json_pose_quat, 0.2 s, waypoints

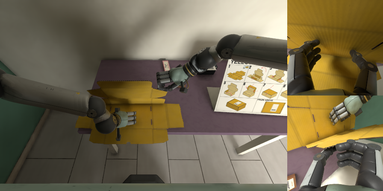R 526 -78 193, -1 67 -75, -1 75 67, 0, tips 0 2 144, 23 11 108, 0 12 108, -23 11 109. L 470 102 27, 56 -15 -82, 9 99 -13, 80, tips 0 50 145, 23 -48 147, 0 -47 146, -23 -48 146. Base. Head 0 52. Camera 128 0 658, 61 0 -79, 0 -100 0
{"right": {"position": [0.526, -0.078, 0.193], "rotation": [0.001, 0.006, -0.934, -0.357], "gripper": 0.000, "thumb": [0.000, 0.002, 0.144], "index": [0.023, 0.011, 0.108], "middle": [0.000, 0.012, 0.108], "ring": [-0.023, 0.011, 0.109]}, "left": {"position": [0.470, 0.102, 0.027], "rotation": [0.295, 0.023, 0.953, -0.074], "gripper": 0.080, "thumb": [0.000, 0.050, 0.145], "index": [0.023, -0.048, 0.147], "middle": [0.000, -0.047, 0.146], "ring": [-0.023, -0.048, 0.146]}, "base": [0.000, 0.000, 0.000], "head": [0.000, 0.909]}

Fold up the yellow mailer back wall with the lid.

{"right": {"position": [0.497, -0.079, 0.185], "rotation": [0.003, 0.006, -0.934, -0.357], "thumb": [0.000, 0.001, 0.145], "middle": [0.000, 0.011, 0.108]}, "left": {"position": [0.469, 0.102, 0.019], "rotation": [0.290, 0.023, 0.954, -0.071], "gripper": 0.079, "thumb": [0.000, 0.049, 0.145], "index": [0.023, -0.048, 0.148], "middle": [0.000, -0.048, 0.146], "ring": [-0.023, -0.047, 0.146]}}
